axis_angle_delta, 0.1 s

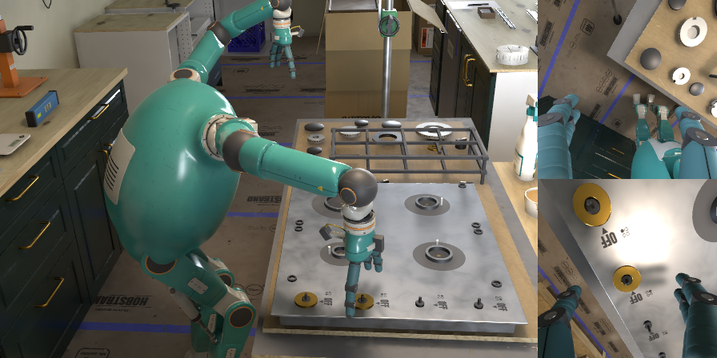R 124 -799 100, 8 3 -100, 77 64 8, 126, tips 0 -73 146, 12 73 147, -12 73 147. L 446 242 231, 0 1 -100, 0 -100 -1, 126, tips 0 75 145, 12 -74 147, -12 -74 147. Base. Camera -424 -1662 868, 34 82 -45, 91 -41 -5

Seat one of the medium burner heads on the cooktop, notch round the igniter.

right position: 0.0 0.0 0.0; thumb: 0.0 -0.2 -0.1; index: 0.0 0.0 0.0; middle: 0.0 0.0 0.0
left position: 0.0 0.0 0.0
base: 0.0 0.0 0.0
